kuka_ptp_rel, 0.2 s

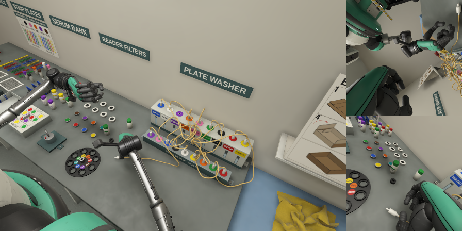R joints 31 20 -58 104 30 -63 28, 399 85 46, -11 18 -98, 80 60 2, 7, tips 18 31 106, 18 63 108, 6 43 74, -10 40 66, -21 39 59. L joints 16 40 -2 90 134 -84 -170, 475 202 274, 64 -76 9, 76 64 -1, 6, tips 18 -32 107, 18 -62 108, 6 -43 74, -9 -40 66, -21 -39 60. Torso joints 354. Base. Camera 77 -306 754, 63 32 -70, 51 -86 7

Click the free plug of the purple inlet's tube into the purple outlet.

R: PTP_REL {A1 -3.43, A2 1.03, A3 2.89, A4 -4.17, A5 9.18, A6 8.27, A7 -2.65}
R: GRIP(7.1)
L: PTP_REL {A1 0.01, A2 0.00, A3 0.01, A4 -0.06, A5 0.02, A6 -0.05, A7 -0.03}
L: GRIP(5.9)
